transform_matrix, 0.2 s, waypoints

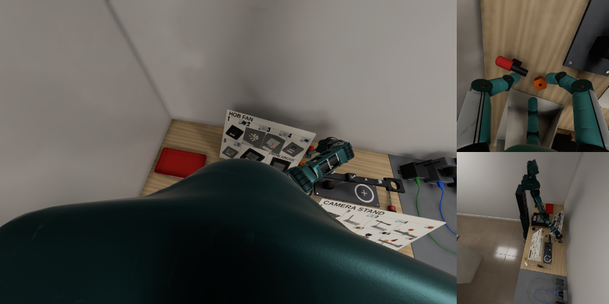R 479 -403 932, 6 0 -100, -95 32 -6, 52, tips 0 -34 153, 29 17 153, -30 17 152. Base. Camera 90 9 1691, 40 7 -91, 17 -99 0
matrix: -0.320 -0.945 0.063 0.479 -0.947 0.321 -0.003 -0.403 -0.017 -0.061 -0.998 0.932; gripper: 0.052; thumb: 0.000 -0.034 0.153; index: 0.029 0.017 0.153; middle: -0.030 0.017 0.152
base: 0.000 0.000 0.000

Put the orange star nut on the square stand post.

matrix: -0.220 -0.975 0.029 0.463 -0.975 0.220 -0.004 -0.377 -0.002 -0.029 -1.000 0.899; index: 0.029 0.017 0.152; middle: -0.030 0.017 0.153
